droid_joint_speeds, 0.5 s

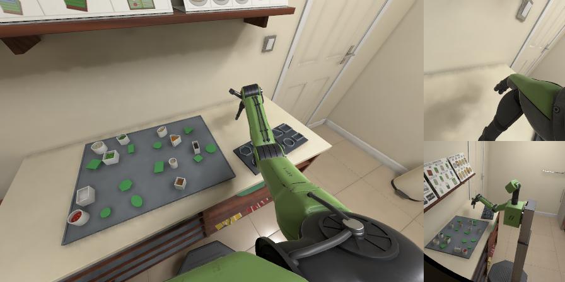R joints 49 21 63 -78 42, 705 -392 98, 17 14 -98, 65 -76 0, 96, tips 15 -12 123, 23 106 124, 6 106 125, -10 40 66. Torso joints 689. Base. Head -18 48. Camera 124 -25 593, 64 -21 -74, -31 -95 0

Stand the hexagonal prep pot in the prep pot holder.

[0.00, 0.00, 0.01, 0.00, 0.00, 0.00, 0.000, 0.000, 0.000, 0.000, 0.000, 0.000, 0.000, 0.000, 0.000, 0.000, 0.000, 0.000, 0.000, 0.000, 0.000, 0.332, 0.00, 0.00]
